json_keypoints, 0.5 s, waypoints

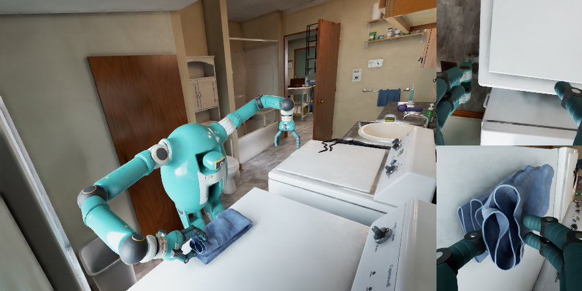R 418 -332 51, 4 83 -55, 2 55 84, 32, tips 0 -25 145, 12 24 147, -12 24 147. L 345 407 165, -1 1 -100, 99 13 0, 106, tips 0 62 146, 12 -61 147, -12 -61 147. Base. Camera 901 -611 598, -71 62 -34, 68 72 -11
{"right": {"points": [413.1, -432.1, 117.1, 417.6, -346.1, 29.6, 418.8, -317.7, 73.0], "thumb": [0.0, -24.9, 145.3], "index": [11.5, 23.8, 146.5], "middle": [-11.5, 24.4, 146.7]}, "left": {"points": [346.1, 406.4, 284.9, 407.6, 415.9, 164.7, 283.2, 399.0, 165.2], "thumb": [0.0, 62.2, 145.8], "index": [11.5, -60.6, 146.9], "middle": [-11.5, -60.6, 147.1]}, "base": [0.0, 0.0, 0.000]}

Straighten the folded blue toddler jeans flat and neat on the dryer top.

{"right": {"points": [412.1, -476.1, 146.3, 415.6, -407.1, 44.8, 417.4, -371.4, 82.4], "thumb": [0.0, -24.7, 145.3], "index": [11.5, 24.6, 146.5], "middle": [-11.5, 24.6, 146.1]}, "left": {"points": [346.2, 406.6, 285.1, 407.8, 416.1, 164.8, 283.2, 399.1, 165.4], "thumb": [0.0, 62.3, 145.8], "index": [11.5, -60.3, 146.8], "middle": [-11.5, -61.0, 147.1]}, "base": [-0.1, -0.2, 0.000]}
